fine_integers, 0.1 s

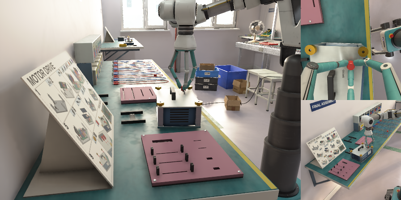R 484 -82 106, 1 0 -100, -71 70 0, 14, tips 0 -13 199, 11 6 199, -12 7 199. Base. Camera 876 765 361, -27 -91 -32, -96 29 -1
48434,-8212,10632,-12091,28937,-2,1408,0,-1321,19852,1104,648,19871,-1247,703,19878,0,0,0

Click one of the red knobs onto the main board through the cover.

48453,-8252,9922,-12090,28940,-10,0,0,113,19370,-867,-458,18982,770,-571,18979,-2,8,1
